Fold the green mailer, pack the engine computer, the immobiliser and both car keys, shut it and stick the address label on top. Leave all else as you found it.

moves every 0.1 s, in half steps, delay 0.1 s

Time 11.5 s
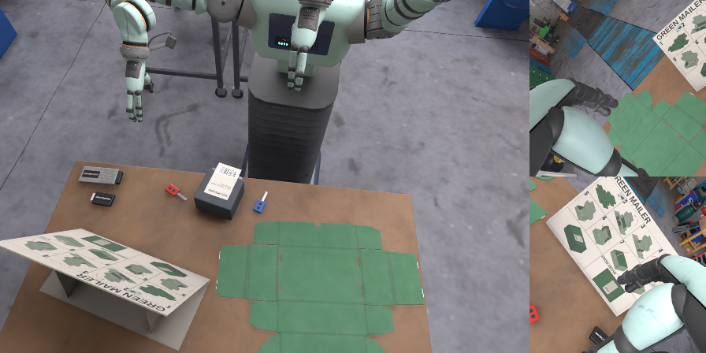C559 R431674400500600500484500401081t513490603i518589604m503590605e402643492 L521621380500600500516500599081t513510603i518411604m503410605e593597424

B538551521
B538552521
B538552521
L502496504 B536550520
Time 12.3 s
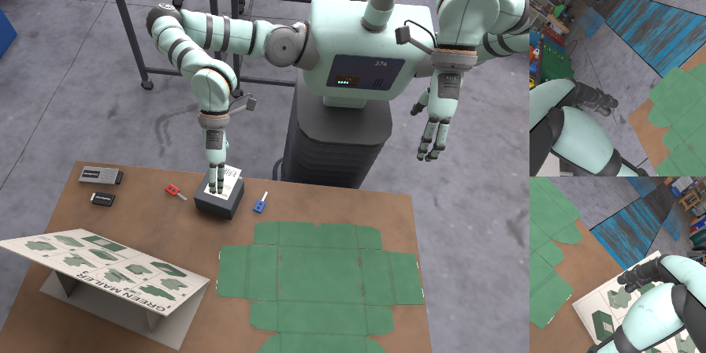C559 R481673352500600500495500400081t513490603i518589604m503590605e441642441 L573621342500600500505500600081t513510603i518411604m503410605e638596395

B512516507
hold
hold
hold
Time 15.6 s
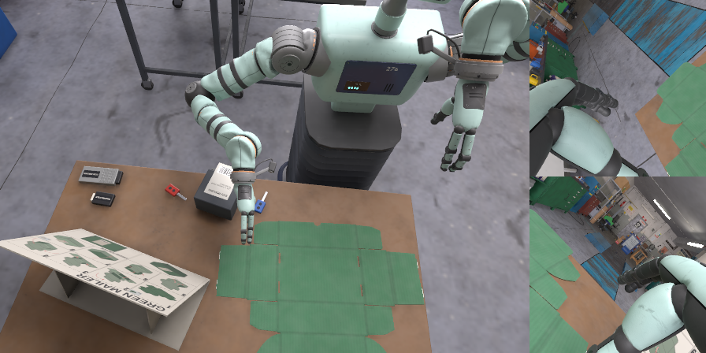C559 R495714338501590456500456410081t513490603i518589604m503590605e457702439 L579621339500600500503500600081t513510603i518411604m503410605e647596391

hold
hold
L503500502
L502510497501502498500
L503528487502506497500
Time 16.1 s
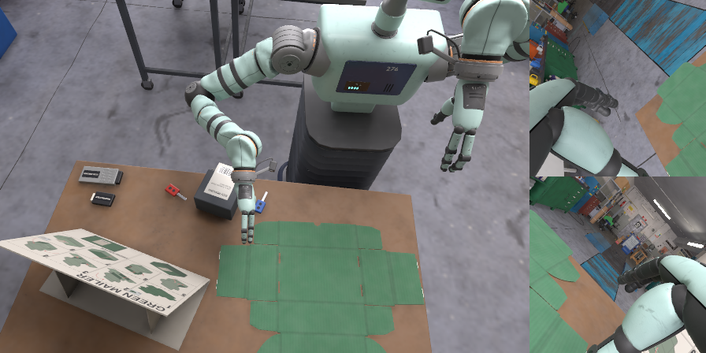C559 R495714338501590456500456410081t513490603i518589604m503590605e457702439 L579621339500600500503500600081t513510603i518411604m503410605e647596391

L502548478501510496500e508534465
L500568472501514496500e510548452
L499586469504520495500e513560446
L499602469504524495500e518574443
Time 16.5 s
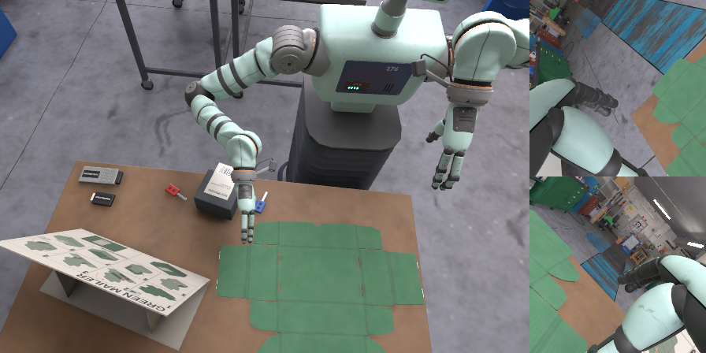C559 R495714338501590456500456410081t513490603i518589604m503590605e457702439 L579632334504600501510498599081t513510603i518411604m503410605e648603384

L500616472502526497500e522590441
L500624477502528501500e526606442
L500628484500530503500e533618449
L502628494498532506500e537630460
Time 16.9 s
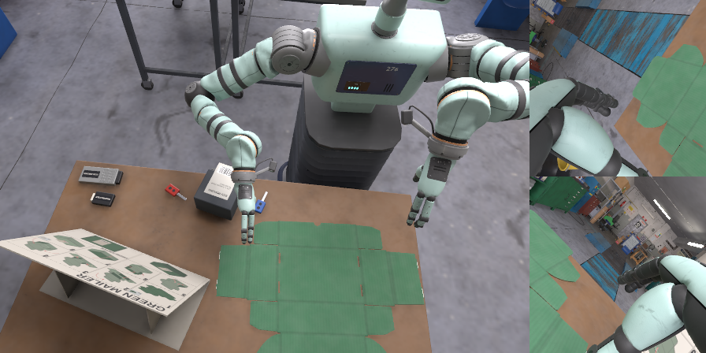C559 R495714338501590456500456410081t513490603i518589604m503590605e457702439 L578657327507600503530496595081t513510603i518411604m503410605e653622371

L503626502496530512500e542640473
L507616508492528517500e546648488
L510604516489524520500e549648506
L515594520487520520500e547646522
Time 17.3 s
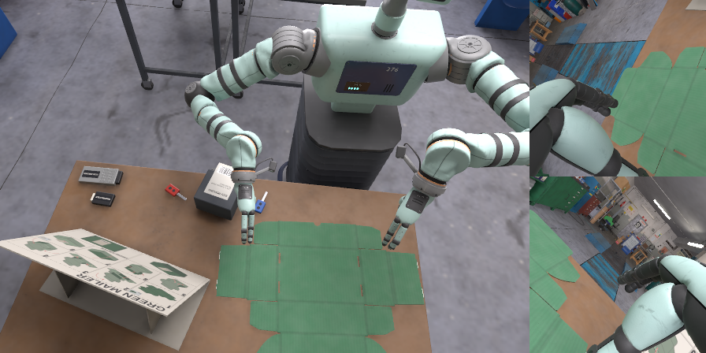C559 R495714338501590456501456410081t513490603i518589604m503590605e457702439 L578685326499600498551502586081t513510603i518411604m503410605e663652365

L521580522485516519500e544638538
L527570524482510519500e543628552
L532556523481506518500e541616561
L537544522480502515500e536602567
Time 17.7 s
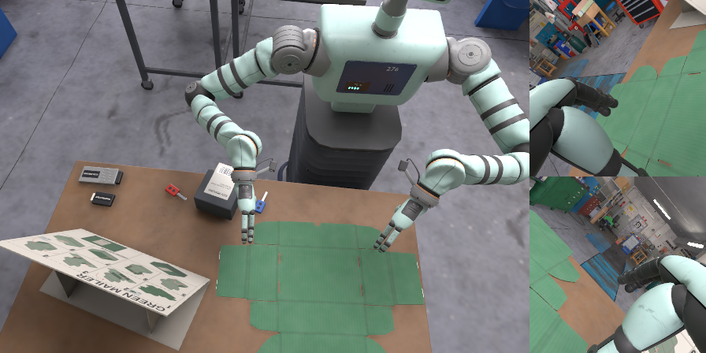C559 R495714338501590456501456410081t513490603i518589604m503590605e457702440 L582703330484598488560520578081t513510603i518411604m503410605e673681373

L539536521480498512500e532586569
L539528518481496508500e526570567
L536522516483494505500e521556560
L532514515486494504500e516542551
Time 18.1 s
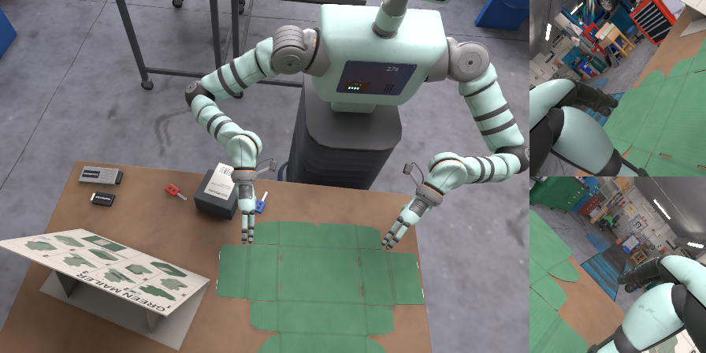C559 R496714338501590456501456410081t513490603i518589604m503590605e457702439 L590712334475593473557537574081t513510603i518411604m503410605e680701388

L526508513490496502500e513530538
L517504508494498501500e507518523
L507502503497498500500
hold
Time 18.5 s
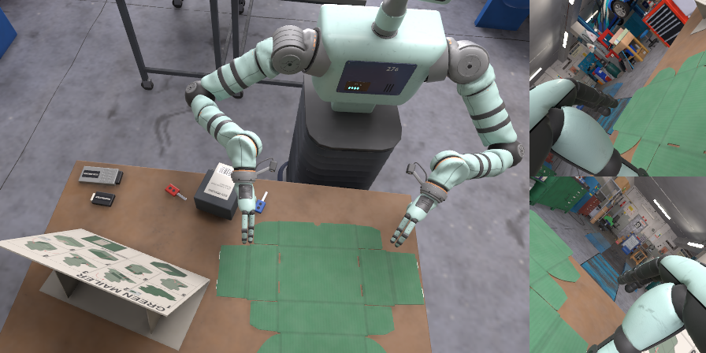C559 R496714338501590456501456410081t513490603i518589604m503590605e457702439 L595714336474590465554543572081t513510603i518411604m503410605e683708397

hold
hold
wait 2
L502494504
hold
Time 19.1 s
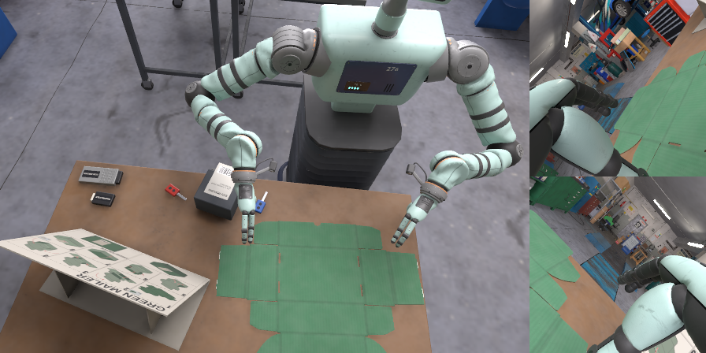C559 R496714338500590456501456410081t513490603i518589604m503590605e457702439 L595714336474590465553544572081t513510603i518411604m503410605e683708397

hold
hold
R502550501 L503550502
R503604502 L503604502
R505624504 L503624502
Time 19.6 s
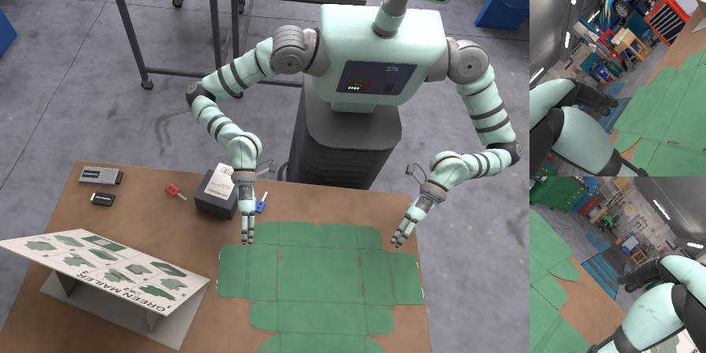C559 R495718338500590456501456410081t513490603i518589604m503590605e459705441 L595719336474590465553544573081t513510603i518411604m503410605e683710399

R503616502 L505614504
R503570502 L503570505
L500522503
R500500503 L502502501
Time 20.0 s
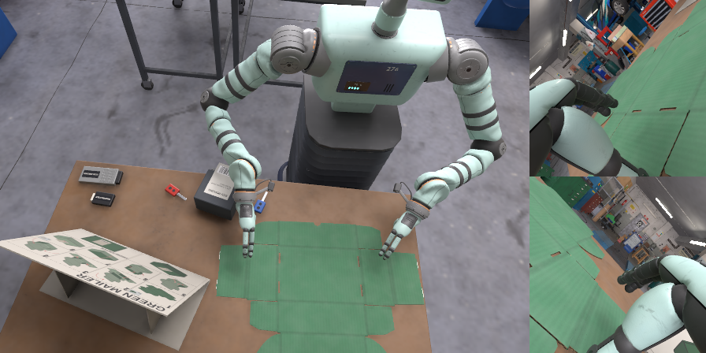C559 R496741338501590456501456410081t513490603i518589604m503590605e467715446 L596741336474590465553544572081t513510603i518411604m503410605e681718409

hold
R502498501 L502500501
R502510501 L499510502
R502522501 L496522502
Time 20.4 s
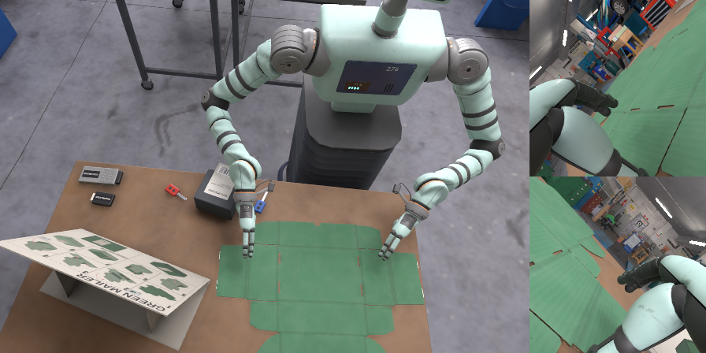C559 R496742338500590456501456410081t513490603i518589604m503590605e467716446 L596742336474590465553544572081t513510603i518411604m503410605e681719410

R502524501500498500500 L496524502
R506518502 L496518502500502500500
R514508501500498500500 L490508502500504500500
R520508501500496500500 L483508502500504500500
